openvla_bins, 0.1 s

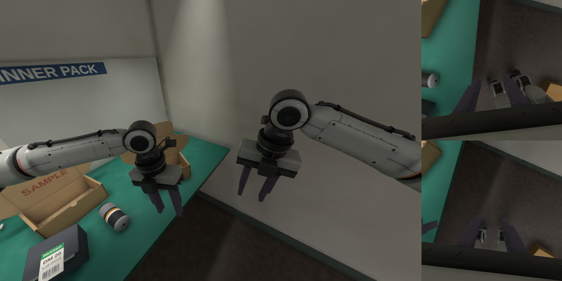R 117 152 407, -9 80 59, 96 23 -17, 49. L -128 216 440, 10 87 49, 97 3 -25, 54. Base. Camera 590, 0 -85 -53

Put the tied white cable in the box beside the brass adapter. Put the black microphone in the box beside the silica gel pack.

128 128 128 128 128 128 97 128 128 128 128 128 128 108 135 128 134
